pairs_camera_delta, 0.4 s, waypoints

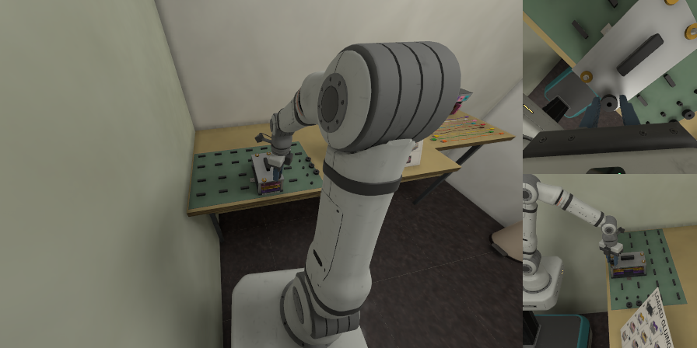R 67 2 702, 0 70 71, 43 -64 63, 33. Camera 1456, 0 -70 -72

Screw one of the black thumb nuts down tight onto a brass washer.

position x=+0 y=+0 z=+0 rotation rx=+0.2 ry=-37.4 rz=-38.4
